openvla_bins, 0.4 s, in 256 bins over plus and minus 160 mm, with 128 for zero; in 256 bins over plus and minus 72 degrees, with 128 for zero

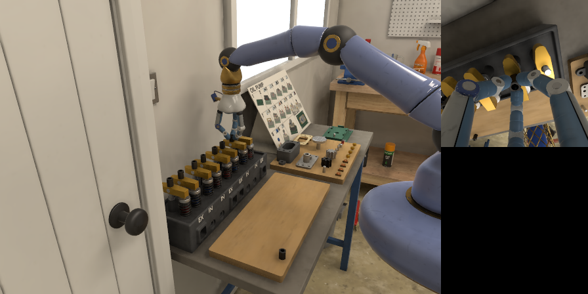R 39 -38 1135, 3 91 40, 99 -9 13, 9, tips 0 -13 145, 14 3 145, -7 8 144. Base. Camera 594, -3 -92 -40

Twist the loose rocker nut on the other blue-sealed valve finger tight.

128 128 128 128 131 129 57 129 128 128 128 129 128 127 126 128 128 128 128
